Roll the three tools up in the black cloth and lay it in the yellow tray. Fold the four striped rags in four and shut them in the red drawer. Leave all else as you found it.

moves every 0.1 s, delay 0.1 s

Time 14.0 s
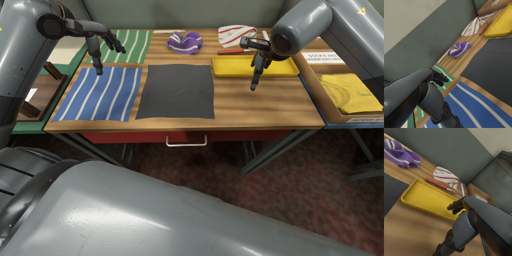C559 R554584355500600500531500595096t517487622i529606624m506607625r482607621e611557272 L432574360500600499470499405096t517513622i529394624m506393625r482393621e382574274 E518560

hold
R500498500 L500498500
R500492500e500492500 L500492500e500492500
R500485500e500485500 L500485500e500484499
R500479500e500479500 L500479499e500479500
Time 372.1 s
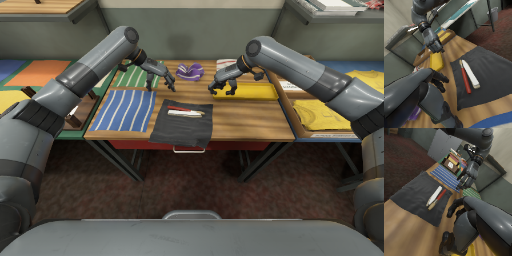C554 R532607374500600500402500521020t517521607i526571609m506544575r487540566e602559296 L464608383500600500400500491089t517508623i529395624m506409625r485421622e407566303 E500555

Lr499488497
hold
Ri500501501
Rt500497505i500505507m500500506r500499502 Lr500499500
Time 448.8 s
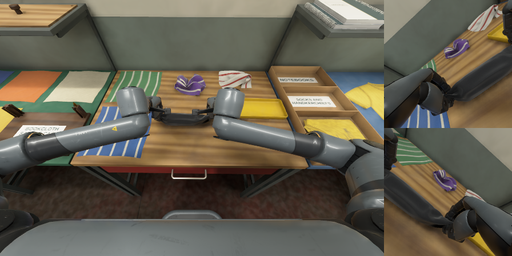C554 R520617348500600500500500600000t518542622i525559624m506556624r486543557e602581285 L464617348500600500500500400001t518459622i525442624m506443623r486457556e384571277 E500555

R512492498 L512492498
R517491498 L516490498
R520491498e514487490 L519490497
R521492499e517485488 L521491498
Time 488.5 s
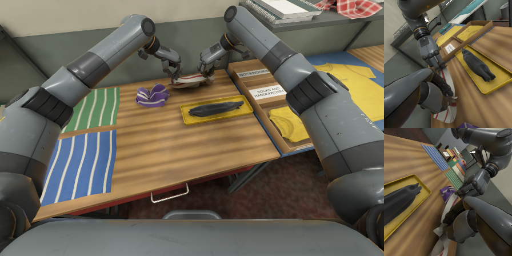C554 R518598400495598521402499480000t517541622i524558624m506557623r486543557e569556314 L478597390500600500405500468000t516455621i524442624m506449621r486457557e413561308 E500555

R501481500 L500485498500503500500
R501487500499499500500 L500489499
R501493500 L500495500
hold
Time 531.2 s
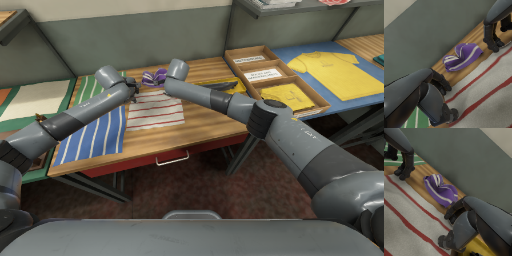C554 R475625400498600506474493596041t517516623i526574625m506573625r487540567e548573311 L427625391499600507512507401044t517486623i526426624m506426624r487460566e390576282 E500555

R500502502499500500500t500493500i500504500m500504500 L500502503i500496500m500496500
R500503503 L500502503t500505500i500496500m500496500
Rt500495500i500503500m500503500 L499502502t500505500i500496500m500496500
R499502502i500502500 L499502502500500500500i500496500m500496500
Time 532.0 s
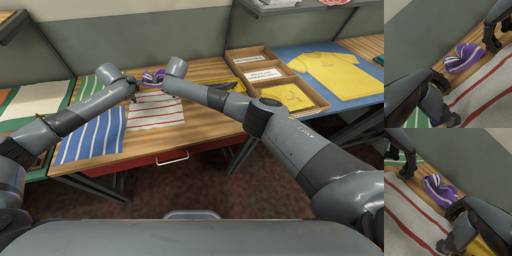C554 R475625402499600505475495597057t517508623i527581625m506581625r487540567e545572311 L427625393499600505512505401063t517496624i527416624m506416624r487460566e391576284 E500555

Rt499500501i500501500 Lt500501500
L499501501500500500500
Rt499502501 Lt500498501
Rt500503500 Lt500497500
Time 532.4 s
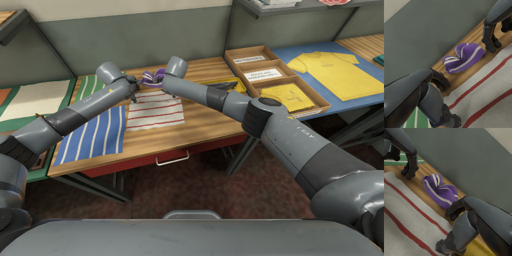C554 R474625402499600505475495597059t517507624i527582625m506582625r487540567e545571311 L427626394499600504512504401068t517498623i527413624m506413624r487460566e392576285 E500555

Rt500504500 Lt500497500
Lt500496500
Rt500504500
Rt500504500 Lt500497501
Rt500505500 Lt500497501
R500501501 L500500501
R500499501 L500498501t500497500
R501495499t501503499 L500495499
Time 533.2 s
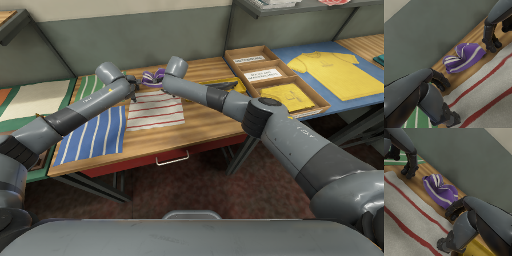C554 R474625402499600505475495597054t516512624i527582625m506582625r487540567e545571311 L427625394499600504512504401064t517493624i527413624m506413624r487460566e392576285 E500555

R502490496t501501499 L500490497t500499500e495493498
R503487491499500500500t500498500 L501487491t500501500
R504487487498501500500 L502487485499499500500
R506489483498503500500 L502489480497498500500
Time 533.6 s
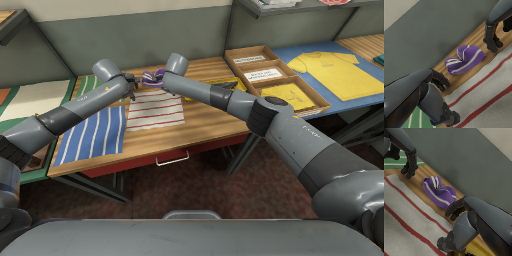C554 R475621399499600504475496597053t517512623i527582625m506582625r487540567e548571311 L427621391499600504512504401063t517492624i527413624m506413624r487460566e390574284 E500555

R507492479497505499500t500499500 L503491476497498499500
R508495476497504499500e518501500 L504494473497498499500i500501500
R508497474498503499500 L504498471
R508501473499503500500 L503500473499499500500m500501500
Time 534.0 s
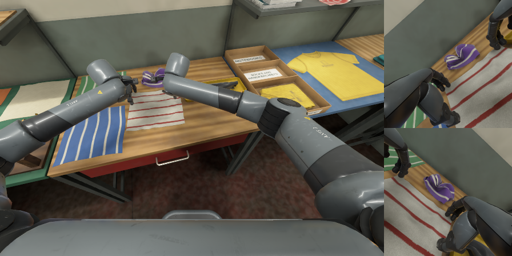C554 R479617390500600501481499598055t517511624i527582625m506582625r487540567e556572311 L428618380500600501515501401063t517493624i527414624m506413624r487460566e385571278 E500555

R508503473499502500500 L503503475t500495500i500503500m500503500r500500499
R507505478 L503504480t500499499m500502500r500500501
R505505484499501500500 L502503486t500499500r500500501
R502503491 L501503493t501491499i500506500m500506499r500500498
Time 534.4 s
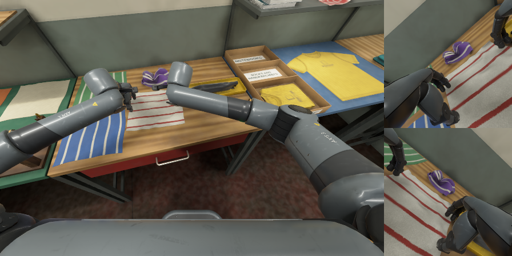C554 R481619379500600501483499599055t517511623i527582625m506582625r487540567e564576309 L429619370500600500516500401058t517490624i527416624m506415624r487460567e381571272 E500555

R501502496 L501502497t500499500i500500501m500501500r500500499
Li500499500r500500501
R500500500 Lr500500501
Lt500502500
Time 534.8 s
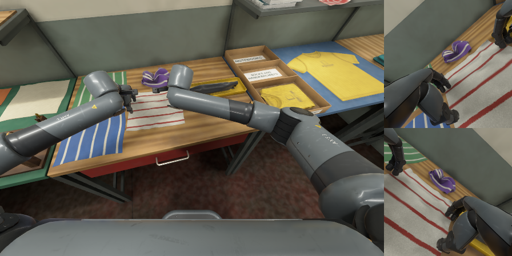C554 R482619377500600500484500599055t517511623i527582625m506582625r487540567e566577308 L430620369500600500516500401056t517489623i527417625m506417624r487460567e380570270 E500555

R499502501 L500502500501500500500
R499506503501500500500 L500506501
R500509504 L500510501502500500500e500502498
R500510503501500500500 L500511501
R500509502 L499510500501500501500
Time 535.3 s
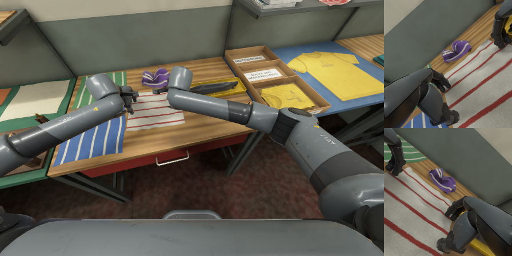C554 R482622378500600501484499599055t517511623i527582625m506582625r487540567e565577308 L430622369500600502516502401057t517490623i527417625m506416624r487460566e381571270 E500555

R500508501 L500508499
R500506500 L500506500
R500505499 L500505500
R500504500 L500504500
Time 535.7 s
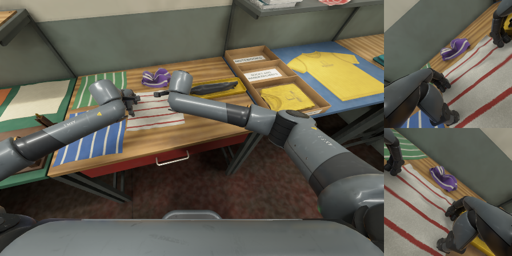C554 R482625379500600502484498599055t517511623i527582625m506582625r487540567e565579307 L430626369499600503516503401057t517490623i527417625m506416624r487460566e381573269 E500555

hold
hold
R500503499t500503500i500499500m500498500 L500504499t500497500i500501500m500501500
Rt501509500i500496500m500496499r500500498 L500504498t501490500i500505500m500504500r500500498
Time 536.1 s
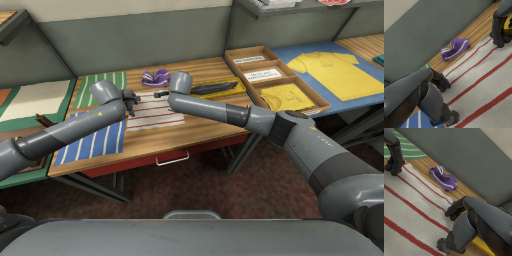C554 R482626379500600502484498599054t516511623i527582625m506582625r487540567e564579307 L430626370499600503516503401057t517490623i527417625m506416624r487460566e381573270 E500555

R501503498501500500500t501515499i499492500m500492499r500500497 L500504497t501483499i499508500m500508499r500500497
Rt502521497i499490499m500490498r500500497 Lt502479497i499510499m500510498r500500497
R501503499t501518497i499490499m500491499r500500497 L499504499t502481497i499510499m500510499r500500497
R500503499t501509498m500494499r500500497 L499503499501500500500t500507501i500499500m500500501r500500503
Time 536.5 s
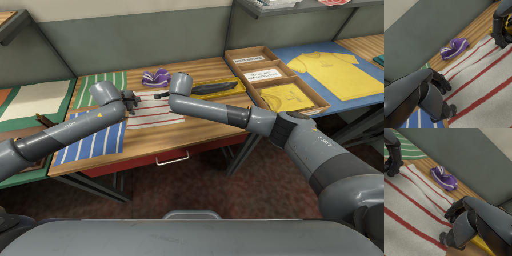C554 R482626378500600502484498599028t518528622i526573624m506573623r487540563e565580307 L430626369499600502516502401030t517472622i526427624m506426623r487460563e381573269 E500555

Rt500501500m500496500r500500497 L500502498t499515503
R501502498t500497501i500498500 L500502497i500497501m500498501
R501502497t499495502i500500501m500501501r500500501 L500503496t499512502
Rt499492502i500502500m500503501r500500504 L500504497t499504501i500502500m500502500
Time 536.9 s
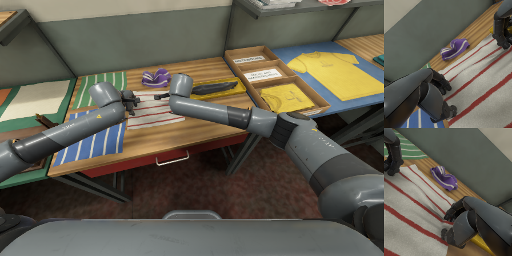C554 R482626378500600503484497599019t518532621i526569624m506568623r487540560e566580307 L430626368499600504516504401038t517479623i526425625m506425624r487460566e380573268 E500555

R500502498t499490502i500503500m500504501r500500506 L500504497t500497500i500501500m500501500
R500502498500500500500t499492502i500501500m500501501 L500504497t501491498i500503499m500502499r500500498
R501503498t499493502 L500504497t500497500i500504500m500503500r500500501
R501503498t500494501 L500504498t500494499i500503500r500500499
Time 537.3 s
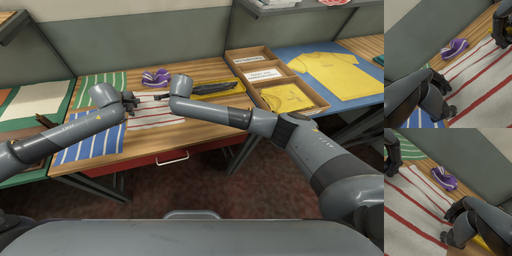C554 R482625377499600503483497599028t517526623i526571624m506571624r487540566e566580307 L430626367499600503516503401032t517476623i526428624m506427624r487460566e380573268 E500555

Rt500494501 Lt500501501i500500501m500500501r500500501
Rt500494501 Lt500498500i500501500m500501500
Lt501492499i500505499m500505499r500500498
Rt500495501 Lt500502501i500501500m500501500r500500501
Rt500495501 Lt500505500r500500501
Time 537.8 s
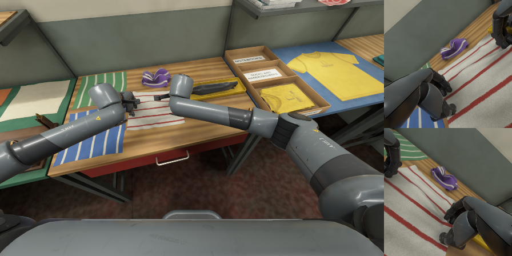C554 R482625376499600503483497599030t517524624i526571624m506570625r487540566e566580307 L430626366499600503516503401026t517473623i526431624m506430624r487460566e380573267 E500555

Lt500507501
Lt500507501
L500503499t500507501
L500503500501500500500t500509501i500497500m500498500
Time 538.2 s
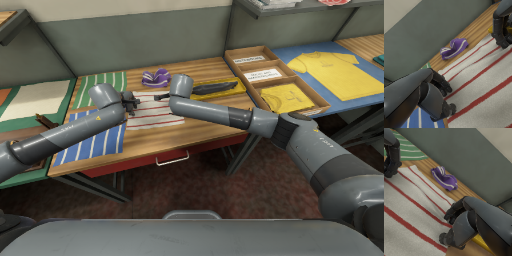C554 R482625376499600503483497599031t517523624i526571624m506570625r487540566e566580306 L430626366499600503516504401028t517474623i526430625m506430624r487460567e380573267 E500555

L500503502t500509501
L500502504501500500500t500512501i500495500m500495500
L500503504
Rt500497500 L499503503t500511500i500496500m500495500
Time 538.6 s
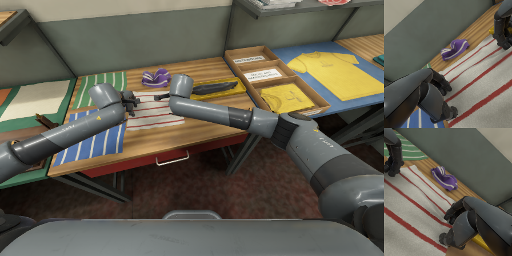C554 R482625376499600503483497599031t517523624i526571624m506570625r487540566e566580306 L430625368499600505516505401040t517482624i526426625m506426625r487460567e380573268 E500555

L499503503t500509500i500497500m500496500
L499503503t500509499i500496500m500496500
L500503502t500508499i500496500m500496500
L500503502499500500500t500508499i501494500m500495500
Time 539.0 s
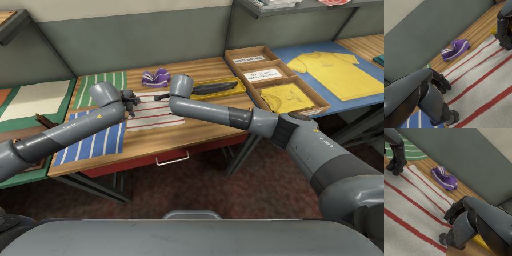C554 R482625376499600503483497599031t517523624i526571624m506570625r487540566e566580306 L430625369499600505516505401053t517491623i526421625m506421625r487460567e381573268 E500555

L499503504t500507500m500495500
Rt500498500 L499503504498500500500i500497500
L500503502497500500500t500502500
Rt500499500 L500503501t500499500m500501500
